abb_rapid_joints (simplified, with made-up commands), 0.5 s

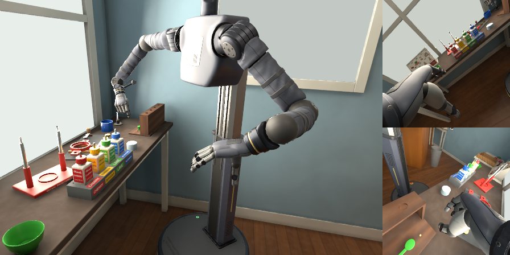R joints 70 85 -127 70 155 -64 -116, 247 -534 920, -27 11 -96, 37 93 0, 20, tips 15 22 124, 15 71 125, 6 44 74, -10 40 66, -22 39 60. L joints -36 33 47 109 97 -81 -72, 291 431 1014, 18 -19 -96, -65 72 -26, 96, tips 15 12 123, 21 -106 124, 4 -106 125, -13 -107 122, -28 -104 102. Torso joints 870. Base. Camera 667 908 1362, -49 -81 -33, -86 51 4
T_ROB_R: MoveAbsJ [70.2,84.8,-127.0,69.8,155.2,-64.2,-116.1], v10, fine, tool0;
T_ROB_R: g_MoveTo 20.0;
T_ROB_R: Set_thumb [14.8,22.5,124.3];
T_ROB_R: Set_index [15.3,71.4,125.3];
T_ROB_R: Set_middle [6.1,43.5,74.4];
T_ROB_R: Set_ring [-9.7,40.1,66.2];
T_ROB_R: Set_little [-21.5,39.2,59.6];
T_ROB_L: MoveAbsJ [-36.0,32.9,46.5,109.2,96.8,-80.7,-72.0], v10, fine, tool0;
T_ROB_L: g_MoveTo 96.0;
T_ROB_L: Set_thumb [15.0,12.0,123.1];
T_ROB_L: Set_index [21.1,-105.7,124.2];
T_ROB_L: Set_middle [4.0,-106.2,125.3];
T_ROB_L: Set_ring [-12.5,-106.9,121.5];
T_ROB_L: Set_little [-28.1,-104.4,102.2];
Set_torso [870.1];
Set_base [0.0,0.0,0.0];

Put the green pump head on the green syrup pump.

T_ROB_R: MoveAbsJ [42.1,71.8,-109.8,47.8,147.1,-75.7,-140.4], v300, fine, tool0;
T_ROB_R: g_MoveTo 20.1;
T_ROB_R: Set_thumb [14.8,22.4,124.3];
T_ROB_R: Set_index [14.9,70.9,125.3];
T_ROB_R: Set_middle [6.0,43.1,74.1];
T_ROB_R: Set_ring [-9.7,40.1,65.5];
T_ROB_R: Set_little [-21.3,39.9,58.8];
T_ROB_L: MoveAbsJ [-36.0,32.8,46.3,108.9,96.8,-80.6,-72.4], v10, fine, tool0;
Set_torso [872.5];
